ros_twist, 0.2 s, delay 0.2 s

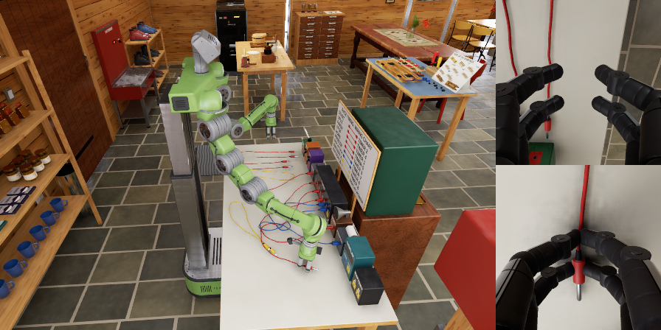R 440 -564 814, -6 3 -100, 39 92 1, 0, tips 18 -2 147, 18 7 147, -18 11 145, -18 -11 145. L 399 412 903, 0 0 -100, 0 100 0, 30, tips 18 23 147, 18 -23 147, -18 -23 147, -18 23 147. Base. Camera 186 -1363 1918, 2 82 -57, 100 -5 -3

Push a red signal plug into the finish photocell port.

right_twist: {linear: {x: -0.002, y: -0.003, z: 0.173}, angular: {x: 0.00, y: 0.00, z: 0.00}}
right_gripper: {position: 0.000}
right_thumb: {thumb_x: 0.000, thumb_y: 0.000, thumb_z: 0.000}
right_index: {index_x: 0.000, index_y: 0.000, index_z: 0.000}
right_middle: {middle_x: 0.000, middle_y: 0.000, middle_z: 0.000}
right_ring: {ring_x: 0.000, ring_y: 0.000, ring_z: 0.000}
left_twist: {linear: {x: 0.000, y: -0.002, z: 0.001}, angular: {x: 0.00, y: 0.00, z: 0.00}}
left_gripper: {position: 0.030}
left_thumb: {thumb_x: 0.000, thumb_y: 0.000, thumb_z: 0.000}
left_index: {index_x: 0.000, index_y: 0.000, index_z: 0.000}
left_middle: {middle_x: 0.000, middle_y: 0.000, middle_z: 0.000}
left_ring: {ring_x: 0.000, ring_y: 0.000, ring_z: 0.000}
cmd_vel: {linear: {x: 0.000, y: 0.000}, angular: {z: 0.00}}
